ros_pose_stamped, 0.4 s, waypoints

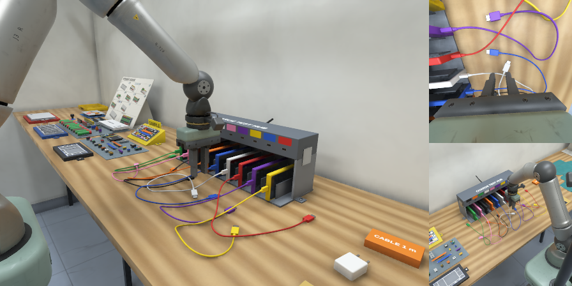R 508 -49 70, 0 0 -100, -100 3 0, 23. Base. Camera 89 -596 344, 63 73 -28, 76 -65 1
pose: {position: {x: 0.5078, y: -0.0493, z: 0.0702}, orientation: {x: -0.697, y: 0.718, z: -0.001, w: 0.001}}
gripper: {position: 0.0230}
base: {forward: 0.0000, left: 0.0000, turn_left: 0.000}

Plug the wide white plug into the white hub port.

pose: {position: {x: 0.4886, y: -0.0545, z: 0.0700}, orientation: {x: -0.521, y: 0.853, z: -0.001, w: 0.002}}
base: {forward: 0.0000, left: 0.0001, turn_left: 0.000}
